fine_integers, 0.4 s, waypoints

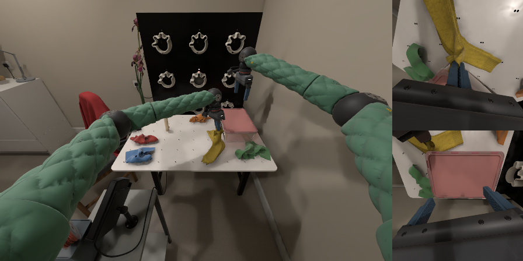R 988 -241 295, 0 -1 -100, 96 28 0, 110. L 876 -109 117, -9 -19 -98, 87 46 -17, 3. Base. Head 2 36. Camera 155 1 636, 80 3 -60, 4 -100 0
98832,-24091,29456,18871,25043,-47,11000,87633,-10926,11657,15859,26723,-3307,298,0,0,0,353,6297

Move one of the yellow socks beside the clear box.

98837,-24084,29453,18867,25039,-64,11000,91197,-10117,7231,17178,25453,-4159,7,-1,1,0,339,6281
